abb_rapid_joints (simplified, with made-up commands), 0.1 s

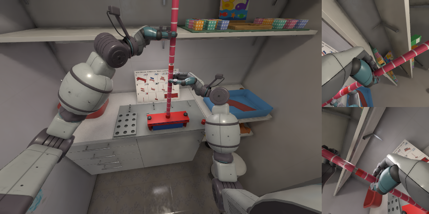R joints 24 13 10 123 67 -63 60, 634 -143 1274, 18 98 1, 98 -18 -1, 19, tips 23 38 153, 31 77 155, 7 78 155. L joints 63 24 -37 119 47 -46 109, 634 -126 1480, -1 -100 3, -100 0 -1, 19, tips 21 -38 153, 29 -77 154, 6 -78 154. Torso joints 564. Base. Head -8 42. Camera 116 -11 1551, 74 -10 -67, -14 -99 0
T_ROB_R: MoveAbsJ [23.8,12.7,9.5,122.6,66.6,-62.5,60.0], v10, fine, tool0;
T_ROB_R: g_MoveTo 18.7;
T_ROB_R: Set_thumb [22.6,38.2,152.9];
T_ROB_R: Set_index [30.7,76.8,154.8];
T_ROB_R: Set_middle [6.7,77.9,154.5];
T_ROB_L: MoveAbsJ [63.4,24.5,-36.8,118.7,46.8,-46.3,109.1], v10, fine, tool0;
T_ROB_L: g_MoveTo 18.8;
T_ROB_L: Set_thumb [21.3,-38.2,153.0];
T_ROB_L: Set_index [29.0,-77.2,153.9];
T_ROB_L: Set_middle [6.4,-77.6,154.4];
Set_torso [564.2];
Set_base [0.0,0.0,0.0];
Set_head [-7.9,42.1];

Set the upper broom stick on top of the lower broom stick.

T_ROB_R: MoveAbsJ [23.7,12.8,9.5,122.4,67.0,-62.7,59.6], v30, fine, tool0;
T_ROB_R: g_MoveTo 3.7;
T_ROB_R: Set_thumb [22.5,70.2,140.9];
T_ROB_R: Set_index [28.7,52.7,145.8];
T_ROB_R: Set_middle [6.7,67.9,150.5];
T_ROB_L: MoveAbsJ [63.4,24.4,-36.7,118.7,46.8,-46.4,109.2], v20, fine, tool0;
T_ROB_L: g_MoveTo 4.2;
T_ROB_L: Set_thumb [22.2,-47.2,151.0];
T_ROB_L: Set_index [28.9,-72.2,152.9];
T_ROB_L: Set_middle [6.4,-74.6,153.4];
Set_base [0.0,0.1,0.0];
